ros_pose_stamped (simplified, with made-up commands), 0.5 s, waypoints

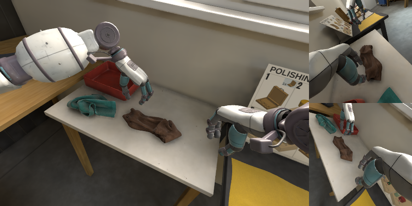R 650 -270 157, 0 -1 -100, 82 58 -1, 35, tips 21 30 153, 30 85 155, 6 86 154. L 753 67 98, 1 -3 -100, -11 99 -3, 42, tips 21 -27 153, 30 -89 155, 6 -90 154. Base. Camera 335 -158 514, 70 23 -68, 40 -91 11
right_pose: {position: {x: 0.6501, y: -0.2699, z: 0.1568}, orientation: {x: 0.460, y: 0.888, z: -0.004, w: 0.002}}
right_gripper: {position: 0.0348}
right_thumb: {thumb_x: 0.0215, thumb_y: 0.0303, thumb_z: 0.1531}
right_index: {index_x: 0.0300, index_y: 0.0852, index_z: 0.1546}
right_middle: {middle_x: 0.0056, middle_y: 0.0857, middle_z: 0.1543}
left_pose: {position: {x: 0.7529, y: 0.0675, z: 0.0982}, orientation: {x: -0.056, y: 0.998, z: -0.014, w: 0.003}}
left_gripper: {position: 0.0418}
left_thumb: {thumb_x: 0.0211, thumb_y: -0.0272, thumb_z: 0.1531}
left_index: {index_x: 0.0299, index_y: -0.0890, index_z: 0.1548}
left_middle: {middle_x: 0.0056, middle_y: -0.0896, middle_z: 0.1543}
base: {forward: 0.0000, left: 0.0000, turn_left: 0.000}

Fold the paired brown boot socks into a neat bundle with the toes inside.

right_pose: {position: {x: 0.6499, y: -0.2701, z: 0.1572}, orientation: {x: 0.459, y: 0.888, z: -0.005, w: 0.002}}
right_gripper: {position: 0.0347}
right_thumb: {thumb_x: 0.0216, thumb_y: 0.0295, thumb_z: 0.1535}
right_index: {index_x: 0.0300, index_y: 0.0859, index_z: 0.1543}
right_middle: {middle_x: 0.0057, middle_y: 0.0864, middle_z: 0.1543}
left_pose: {position: {x: 0.7267, y: 0.0539, z: 0.0391}, orientation: {x: -0.004, y: 1.000, z: -0.018, w: -0.002}}
left_gripper: {position: 0.0456}
left_thumb: {thumb_x: 0.0210, thumb_y: -0.0244, thumb_z: 0.1530}
left_index: {index_x: 0.0299, index_y: -0.0905, index_z: 0.1548}
left_middle: {middle_x: 0.0056, middle_y: -0.0911, middle_z: 0.1543}
